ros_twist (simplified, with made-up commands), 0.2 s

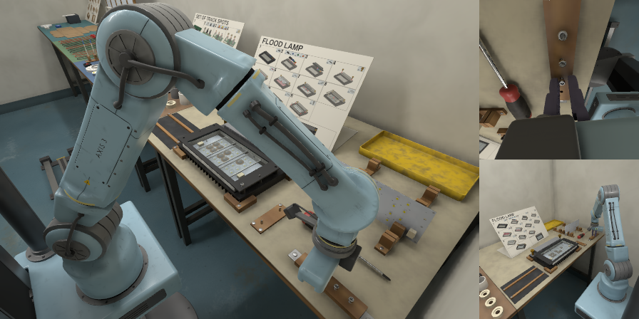R 378 -363 28, 0 -1 -100, -98 -20 0, 15. Base. Camera 99 -479 499, 48 63 -61, 78 -63 -3

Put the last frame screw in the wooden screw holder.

twist: {linear: {x: 0.009, y: 0.010, z: 0.032}, angular: {x: 0.00, y: 0.00, z: 0.00}}
gripper: {position: 0.023}
cmd_vel: {linear: {x: 0.000, y: 0.000}, angular: {z: 0.00}}
